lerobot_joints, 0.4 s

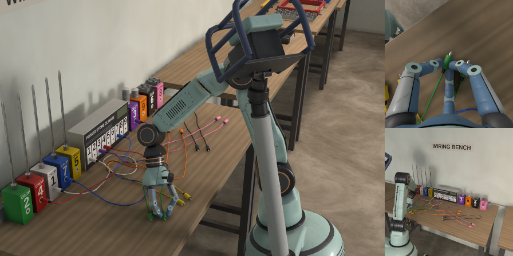R joints -23 3 120 26 57 -20, 274 230 12, -30 36 -88, 88 45 -12, 8, tips 0 -20 146, 7 4 146, -5 5 141. Torso joints 80. Base. Camera -301 1491 1005, 32 -84 -45, -93 -37 3
{"j1.pos": -22.7, "j2.pos": 3.0, "j3.pos": 120.4, "j4.pos": 26.0, "j5.pos": 56.5, "j6.pos": -19.5, "grip.pos": 5, "thumb_x.pos": 0.0, "thumb_y.pos": -20.0, "thumb_z.pos": 145.8, "index_x.pos": 7.2, "index_y.pos": 4.2, "index_z.pos": 145.8, "middle_x.pos": -5.4, "middle_y.pos": 4.8, "middle_z.pos": 141.3, "t1.pos": 80.4, "forward.pos": 0.0, "left.pos": 0.0, "turn_left.pos": 0.0}

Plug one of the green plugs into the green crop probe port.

{"j1.pos": -23.0, "j2.pos": 1.5, "j3.pos": 120.1, "j4.pos": 25.5, "j5.pos": 57.6, "j6.pos": -18.6, "grip.pos": 21, "thumb_x.pos": 0.0, "thumb_y.pos": 12.0, "thumb_z.pos": 125.8, "index_x.pos": -27.8, "index_y.pos": -15.4, "index_z.pos": 111.1, "middle_x.pos": 21.6, "middle_y.pos": -12.2, "middle_z.pos": 116.4, "t1.pos": 80.2, "forward.pos": 0.0, "left.pos": 0.0, "turn_left.pos": 0.0}
